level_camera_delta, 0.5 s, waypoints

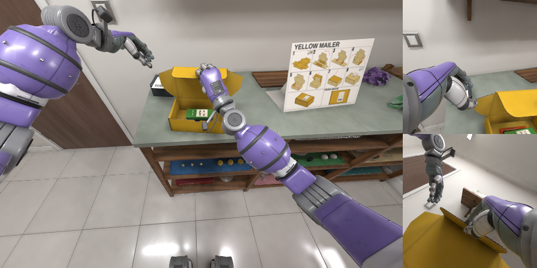R -4 241 479, -31 23 92, -25 -96 15, 1, tips 17 39 124, 22 56 126, 3 54 125, -13 50 121. L -194 206 530, 56 80 20, 12 16 -98, 32, tips 15 -23 124, 21 -70 125, 4 -71 125, -13 -71 122. Base. Head 0 50. Camera 1316, 0 77 64, 100 0 0

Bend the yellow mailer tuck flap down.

R503477499464500505516t499492501i500507500m500510500r499513500 L500500501500500500501t500500500i500499500m500500500r500499500 B501500500
